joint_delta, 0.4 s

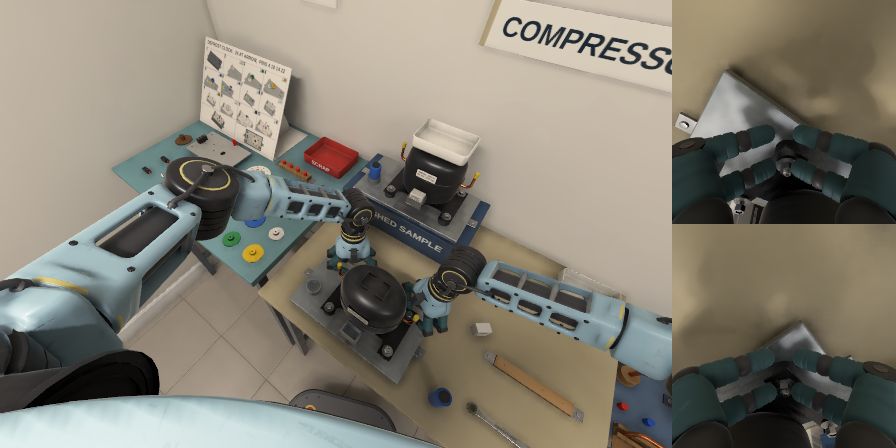R joints 55 42 -92 100 -114 66 33, 383 -126 826, -7 14 -99, -88 -47 0, 15, tips 19 -15 109, 19 15 109, -19 15 109, -19 -15 109. L joints 74 11 -114 64 -84 62 -23, 465 53 827, -15 -3 -99, 24 -97 -1, 14, tips 19 15 109, 19 -15 109, -19 -15 109, -19 15 109. Torso joints 801. Base. Camera 126 15 1492, 58 13 -81, 22 -97 0

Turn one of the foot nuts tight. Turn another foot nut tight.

R500501500502499500502501i500500500m500500500r500500501 L505500492547482491550500t500500500i500500500m500500500r500500501 B500500500
